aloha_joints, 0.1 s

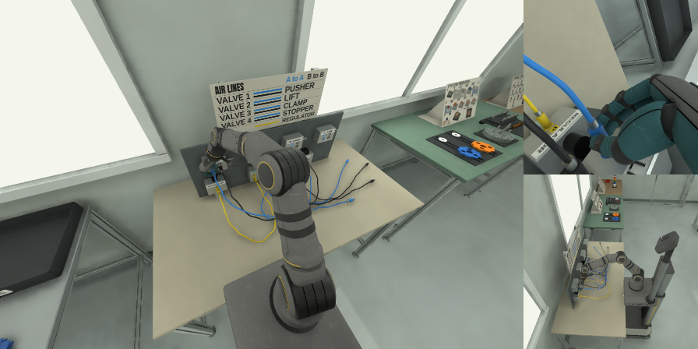R joints 9 34 22 80 13 47 -99, 583 112 222, 37 -23 -90, 1 97 -24, 8, tips 13 28 104, 20 49 105, 7 48 105. Torso joints 585. Base. Camera 13 127 759, 64 -28 -72, -40 -92 0
[0.158, 0.594, 0.383, 1.399, 0.222, 0.820, -1.730, 0.10, 0.013, 0.028, 0.104, 0.020, 0.049, 0.105, 0.007, 0.048, 0.105, 0.585, 0.000, 0.000, 0.000]

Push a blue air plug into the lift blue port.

[0.154, 0.646, 0.380, 1.319, 0.209, 0.860, -1.749, 0.00, 0.015, 0.049, 0.095, 0.018, 0.038, 0.101, 0.005, 0.037, 0.099, 0.585, 0.000, 0.000, 0.000]
